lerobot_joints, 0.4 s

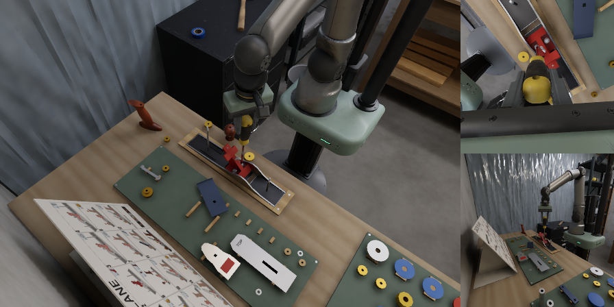R joints 14 1 7 120 0 58 -67, 411 -41 1030, 1 0 -100, 87 -49 0, 31. Torso joints 482. Base. Camera 846 237 1639, -46 -34 -82, -62 78 3
{"j1.pos": 13.8, "j2.pos": 1.3, "j3.pos": 7.4, "j4.pos": 120.5, "j5.pos": 0.0, "j6.pos": 57.9, "j7.pos": -66.9, "grip.pos": 28, "t1.pos": 481.8, "forward.pos": 0.0, "left.pos": 0.0, "turn_left.pos": 0.0}

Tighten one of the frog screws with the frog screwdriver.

{"j1.pos": 14.0, "j2.pos": 1.3, "j3.pos": 7.7, "j4.pos": 121.0, "j5.pos": 0.0, "j6.pos": 57.3, "j7.pos": -98.8, "grip.pos": 20, "t1.pos": 481.8, "forward.pos": 0.0, "left.pos": 0.2, "turn_left.pos": 0.0}
